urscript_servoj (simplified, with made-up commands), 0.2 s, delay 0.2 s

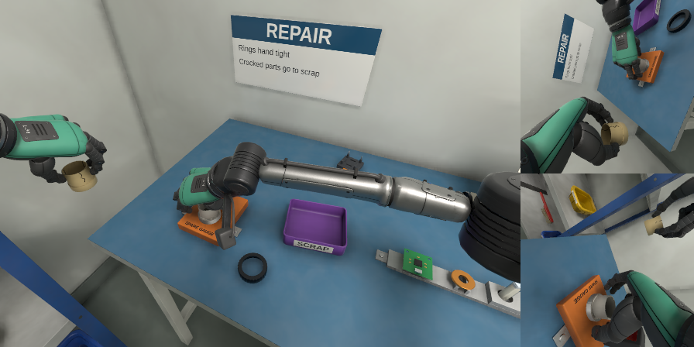R joints 83 16 -89 90 56 -46 -11, 531 130 51, 43 -4 -90, 10 100 1, 68, tips 15 5 125, 24 88 126, 6 88 125, -10 41 63, -22 40 57. L joints 81 91 -68 125 75 -51 -17, 496 337 185, 36 33 -87, -68 73 0, 34, tips 15 -20 124, 24 -68 126, 6 -70 126, -10 -43 56, -22 -42 51. Torso joints 222. Base. Head 1 32. Camera 156 2 480, 75 2 -66, 2 -100 0
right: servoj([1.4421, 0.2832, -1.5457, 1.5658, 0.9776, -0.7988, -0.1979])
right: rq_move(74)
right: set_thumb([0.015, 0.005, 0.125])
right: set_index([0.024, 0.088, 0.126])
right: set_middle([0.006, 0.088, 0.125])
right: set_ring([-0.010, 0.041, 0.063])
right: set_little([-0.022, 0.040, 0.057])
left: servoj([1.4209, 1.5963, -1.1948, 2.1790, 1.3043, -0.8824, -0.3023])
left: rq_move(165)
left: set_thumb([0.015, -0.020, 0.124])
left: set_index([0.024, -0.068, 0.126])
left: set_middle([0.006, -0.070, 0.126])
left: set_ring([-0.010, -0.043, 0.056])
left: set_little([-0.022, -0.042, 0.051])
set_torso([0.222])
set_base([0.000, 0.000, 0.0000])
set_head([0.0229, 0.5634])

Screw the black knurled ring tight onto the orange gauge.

right: servoj([1.4945, 0.3554, -1.4990, 1.6970, 1.0333, -0.8816, -0.1839])
right: rq_move(73)
right: set_index([0.023, 0.088, 0.125])
right: set_ring([-0.010, 0.041, 0.066])
right: set_little([-0.022, 0.040, 0.058])
left: servoj([1.4213, 1.5960, -1.1943, 2.1806, 1.3030, -0.8837, -0.3005])
left: rq_move(204)
left: set_thumb([0.015, -0.037, 0.121])
left: set_index([0.022, -0.060, 0.124])
left: set_middle([0.006, -0.062, 0.124])
left: set_little([-0.021, -0.041, 0.051])
set_base([0.000, 0.000, 0.0001])
set_head([0.0247, 0.5634])
